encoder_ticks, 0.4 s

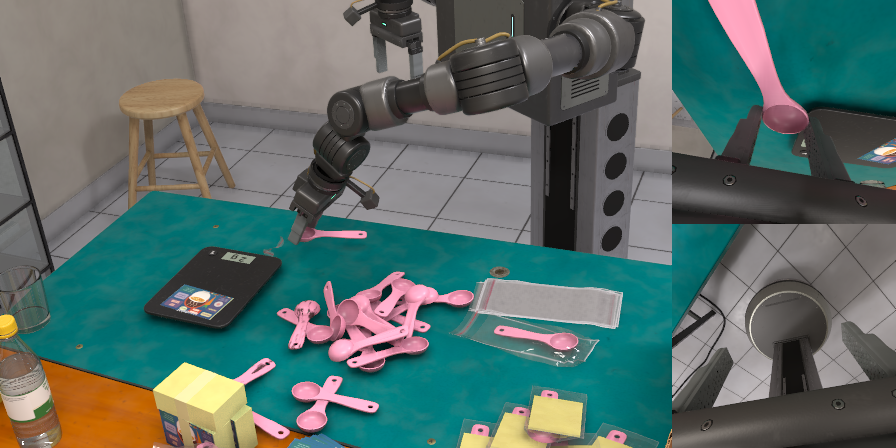R joints 128 8 -86 131 -69 33 -140, 314 -45 242, 0 0 -100, 0 -100 0, 110. L joints 102 23 -116 94 -40 4 103, 614 79 66, 24 -41 -88, 87 49 1, 43. Torso joints 597. Camera 1261 1470 962, -39 -77 -50, -86 50 -9
3502,2143,1069,3541,1257,2428,460,110,3214,2306,728,3112,1588,2095,3220,43,597

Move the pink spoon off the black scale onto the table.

3504,2144,1070,3540,1257,2429,459,110,3239,2321,683,3168,1629,2247,2928,41,596
